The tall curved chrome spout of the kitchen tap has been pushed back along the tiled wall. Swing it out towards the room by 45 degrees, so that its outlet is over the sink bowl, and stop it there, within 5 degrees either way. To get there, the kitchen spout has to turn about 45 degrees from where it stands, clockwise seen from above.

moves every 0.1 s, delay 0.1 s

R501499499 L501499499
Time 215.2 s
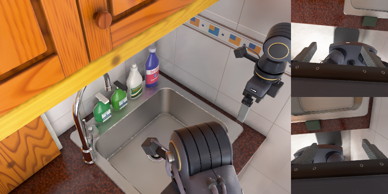C548 R574648375500600500570500572110e639611338 L516638300500600500569500572110e536611231

R492500503502499503500
R480501508504496507500
R467502513506494510500
R459502517507493513500
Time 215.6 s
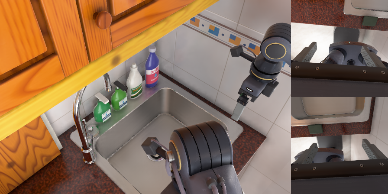C548 R566648378492600505566502575110e637611339 L516638300500600500569500572110e536611231

R455501519508492515500
R454501519509492516500 L501500499
R455501518509492515500
R454501518509492515500
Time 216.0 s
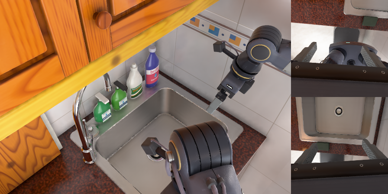C548 R547649386470595514556506582110e631611341 L516639300500600500569500572110e536611231

R453500519509492516500
R455500518508492516500
R455499518508492516500
R455499518509492515500
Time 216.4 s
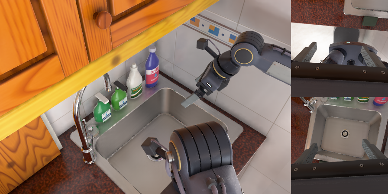C548 R528650394449584519545507589110e625613344 L516639300500600500569500572110e536611231

R453499518509492516500
R454499518509492516500
R455499518508492516500
R455499518509492515500
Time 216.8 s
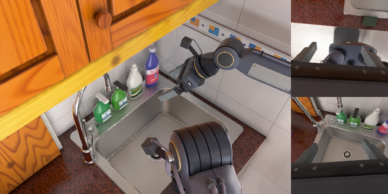C548 R508650401430568521533504594110e617616350 L516639300500600500569500572110e536611231

R460499516508493514500
R467498512506494512500
R480498508504496508500
hold
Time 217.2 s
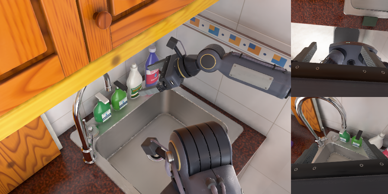C548 R494650407418554520524500597110e610621357 L516639300500600500569500572110e536611231

R499499500
R501499498500500501500
hold
hold
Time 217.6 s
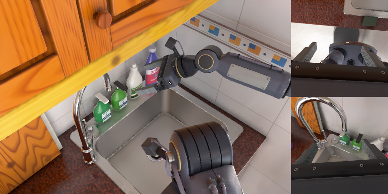C548 R493650407417553520524500597110e610621357 L516639300500600500569500572110e536611231

hold
hold
hold
R501498498
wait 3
R486511509501499506460
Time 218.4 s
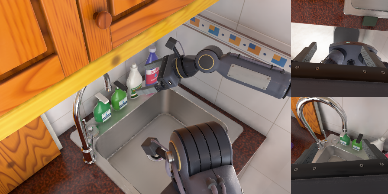C548 R493649407417553520524500597110e610621357 L516639300500600500569500572110e536611231

R469522519503497512460
R460528524503497514460
R459524522503497515500
R457520518503497515467
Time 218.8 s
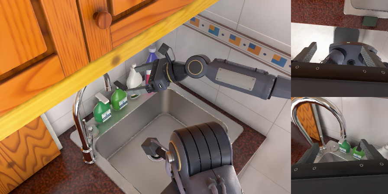C548 R480658414410539518520501598088e602634369 L516639300500600500569500572110e536611231

R455517517503497515500
R458513514503498513500
R465509511502498510480
R475505506501499506500
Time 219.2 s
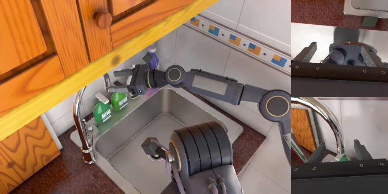C548 R462665421403521515516500599056e588654378 L516639300500600500569500572110e536611231

R483503503501500503460
R492500500501500501460
R496500499500500500464
hold
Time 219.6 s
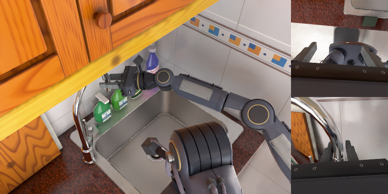C548 R456667422403517514514500599023e582659377 L516638300500600500569500572110e536611231

hold
hold
hold
hold
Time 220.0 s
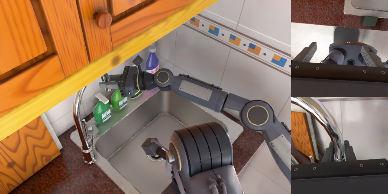C548 R456667422403517514514500599023e582660377 L516639300500600500569500572110e536611231

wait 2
R503499500500503500500
R508499499500507500500
R515499495500511500500
R521499491500513500500
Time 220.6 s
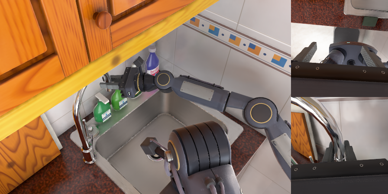C548 R458667421404517522523500597023e587653377 L516639300500600500569500572110e536611231

R523500487500515500500
R523500485500515499500
R523500483500515499500
R521501482500515499500
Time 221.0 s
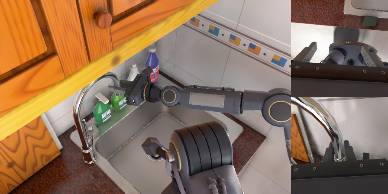C548 R468666416412517544545500589023e590635363 L516639300500600500569500572110e536611231

R521501481500515500500e491472454
R520501480500516500500e491479455
R518500480500515500500
R517500479500515500500
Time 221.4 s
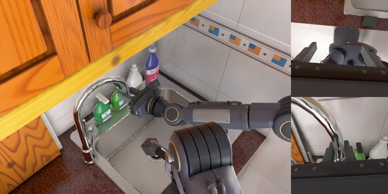C548 R477666409425517564565500576023e587625344 L516639300500600500569500572110e536611231

R515500479500514500500 L501499500
R513500480500513500500
R510500483500510500500
R507500488500507500500
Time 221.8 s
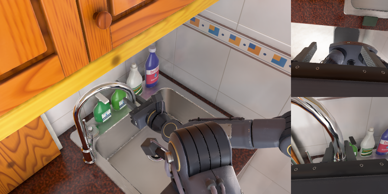C548 R482666401440517578579500561023e584622332 L516639300500600500569500572110e536611231

R503500493
hold
hold
R500500499500499500517
hold
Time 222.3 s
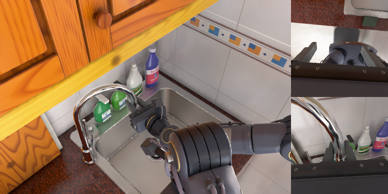C548 R483666400443517580581500558023e584622331 L516639300500600500569500572110e536611231

hold
hold
R500499498
hold
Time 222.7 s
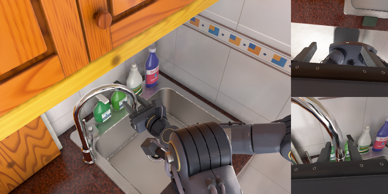C548 R483667400442517580581500558040e584622331 L516638300500600500569500572110e536611231

R504498494500499500540
R510495487500499500540
R518490478499499499540
R526484470498498498540
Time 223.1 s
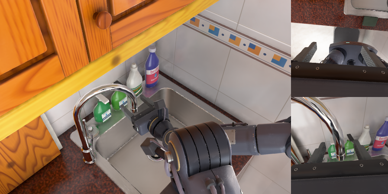C548 R487665395442518579580500559083e588619329 L516639300500600500569500572110e536611231

R531478467497496498527
R533474467496495498500
R531473472496496497500
R527474477497497497500
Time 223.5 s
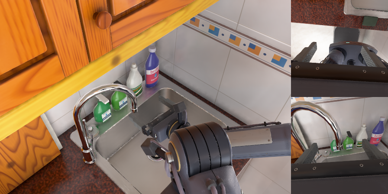C548 R500655382438524574577500564110e608611328 L516638300500600500569500572110e536611231

R519481486498498498500
R510490493
hold
hold
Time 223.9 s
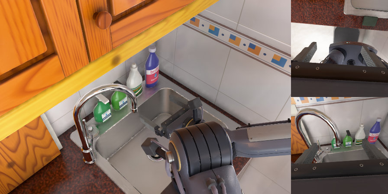C548 R504651378437526573575500566110e615609328 L516639300500600500569500572110e536611231

hold
hold
hold
R502499500
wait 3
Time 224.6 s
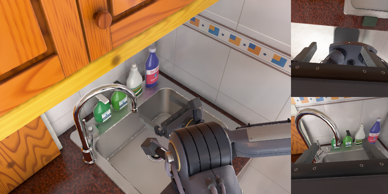C548 R504651378437526573576500566110e615609328 L516638300500600500569500572110e536611231

hold
hold
hold
hold
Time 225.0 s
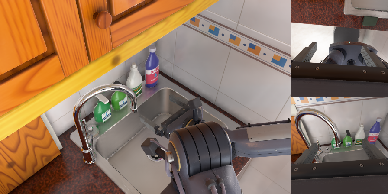C548 R504651378437526573576500566110e615609328 L516638300500600500569500572110e536611231

hold
hold
hold
hold
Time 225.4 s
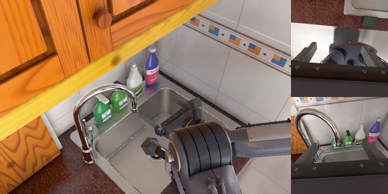C548 R504651378437526573576500566110e615609328 L516638300500600500569500572110e536611231

done
